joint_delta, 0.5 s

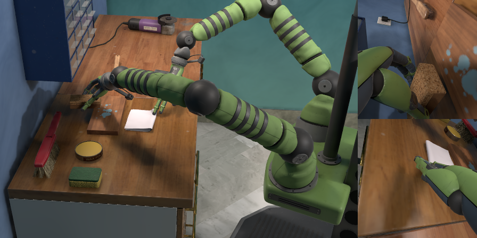R joints 2 44 37 92 -21 43 -45, 596 49 869, -1 -6 -100, 10 99 -6, 31, tips 62 122 85, 27 163 112, 4 174 119. L joints 34 40 46 85 -59 17 -44, 841 311 938, 63 30 -72, -49 87 -7, 68, tips 14 4 146, 23 -78 144, 6 -80 144. Torso joints 321. Camera -196 1643 1921, 37 -76 -54, -89 -45 2

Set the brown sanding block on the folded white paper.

R497501498498498503501499i500500500m500498501 L686640819500636709097485t501489502i499513498m500507498
